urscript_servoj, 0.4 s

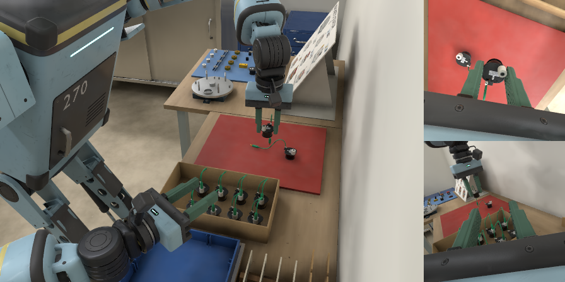R joints 24 56 -19 118 137 -27 96, 460 -191 181, 50 87 0, 87 -50 0, 43. L joints 130 22 -122 91 106 -65 -25, 530 124 129, 1 0 -100, -100 -9 -1, 32. Torso joints 442. Base. Camera 644 -654 667, -26 76 -60, 95 30 -4
servoj([0.4220, 0.9725, -0.3319, 2.0598, 2.3895, -0.4666, 1.6756]) # right
rq_move(155) # right
servoj([2.2611, 0.3915, -2.1250, 1.5799, 1.8554, -1.1385, -0.4325]) # left
rq_move(180) # left
set_torso([0.442])
set_base([0.000, 0.000, 0.0000])

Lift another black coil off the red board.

servoj([0.5257, 0.9491, -0.4726, 2.0739, 2.3121, -0.3766, 1.7357]) # right
servoj([2.3412, 0.2214, -2.1072, 1.5250, 1.9899, -1.1651, 0.1148]) # left
rq_move(253) # left
set_torso([0.444])
set_base([0.000, 0.000, -0.0001])
